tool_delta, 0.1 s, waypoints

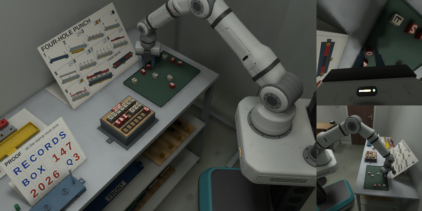R -37 1158 1270, 0 100 0, 100 0 -9, 30. Base. Camera 1948, 1 75 66, 100 -1 0

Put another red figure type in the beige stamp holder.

R500500505500500502500 B499500500
